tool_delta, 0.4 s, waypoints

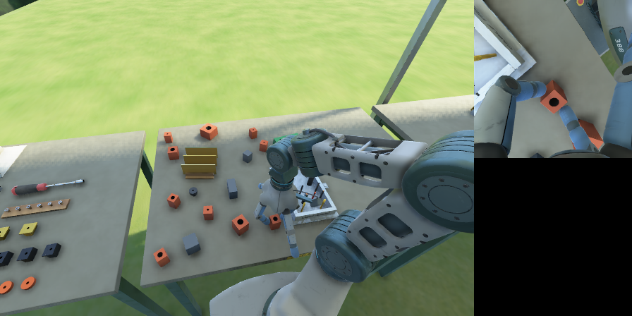R 120 606 331, 2 100 -9, -96 0 -28, 36, tips 0 -27 158, 124 0 138, 0 28 158, -124 0 138. Base. Camera 653, 0 71 70, 100 0 0

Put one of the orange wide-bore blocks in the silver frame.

R500500501500500500475t500510498i497500502m500487496r503500502 B500500500
